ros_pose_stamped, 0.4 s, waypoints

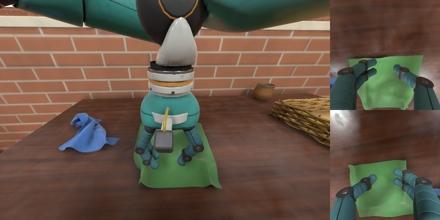R 350 -7 65, 1 0 -100, 6 100 0, 36, tips 0 -27 145, 12 26 147, -12 27 147. L 555 -23 67, 1 1 -100, -6 -100 -1, 37, tips 0 28 146, 12 -26 146, -12 -26 147. Base. Head 0 29. Camera 199 0 260, 88 0 -48, 0 -100 0
right_pose: {position: {x: 0.3501, y: -0.0073, z: 0.0649}, orientation: {x: 0.031, y: 1.000, z: 0.000, w: 0.003}}
right_gripper: {position: 0.0364}
right_thumb: {thumb_x: 0.0000, thumb_y: -0.0272, thumb_z: 0.1453}
right_index: {index_x: 0.0115, index_y: 0.0260, index_z: 0.1468}
right_middle: {middle_x: -0.0115, middle_y: 0.0265, middle_z: 0.1467}
left_pose: {position: {x: 0.5550, y: -0.0235, z: 0.0667}, orientation: {x: -1.000, y: 0.030, z: -0.003, w: 0.006}}
left_gripper: {position: 0.0366}
left_thumb: {thumb_x: 0.0000, thumb_y: 0.0276, thumb_z: 0.1458}
left_index: {index_x: 0.0115, index_y: -0.0261, index_z: 0.1465}
left_middle: {middle_x: -0.0115, middle_y: -0.0261, middle_z: 0.1467}
base: {forward: 0.0000, left: 0.0000, turn_left: 0.000}
head: {pan: 0.000, tilt: 0.499}

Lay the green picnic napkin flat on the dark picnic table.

right_pose: {position: {x: 0.3462, y: -0.0143, z: 0.0181}, orientation: {x: 0.013, y: 1.000, z: -0.001, w: 0.002}}
right_gripper: {position: 0.0356}
right_thumb: {thumb_x: 0.0000, thumb_y: -0.0273, thumb_z: 0.1452}
right_index: {index_x: 0.0115, index_y: 0.0261, index_z: 0.1468}
right_middle: {middle_x: -0.0115, middle_y: 0.0261, middle_z: 0.1466}
left_pose: {position: {x: 0.5416, y: -0.0212, z: 0.0191}, orientation: {x: -1.000, y: 0.012, z: -0.003, w: 0.007}}
left_gripper: {position: 0.0361}
left_thumb: {thumb_x: 0.0000, thumb_y: 0.0280, thumb_z: 0.1457}
left_index: {index_x: 0.0115, index_y: -0.0262, index_z: 0.1464}
left_middle: {middle_x: -0.0115, middle_y: -0.0262, middle_z: 0.1466}
base: {forward: 0.0001, left: -0.0001, turn_left: 0.000}
head: {pan: 0.000, tilt: 0.502}
